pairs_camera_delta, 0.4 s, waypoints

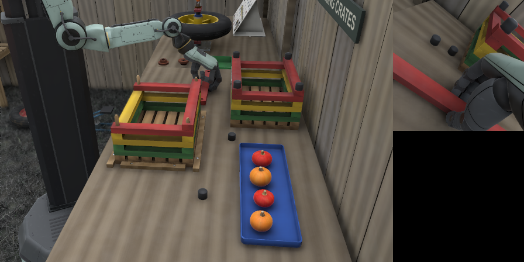R 34 -176 1480, 0 85 52, 99 6 -9, 24, tips 20 35 148, 30 78 150, 8 78 150, -14 48 74. Base. Camera 1483, 0 -86 -52

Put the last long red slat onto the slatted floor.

position x=-25 y=-39 z=-46 rotation rx=+0.0 ry=+0.1 rz=-0.1 grip=-15 thumb thumb_x=+3 thumb_y=+28 thumb_z=-9 index index_x=-2 index_y=-15 index_z=-5 middle middle_x=-1 middle_y=-16 middle_z=-6 ring ring_x=+0 ring_y=+1 ring_z=-5 | base forward=+0 left=+0 turn_left=+0.0
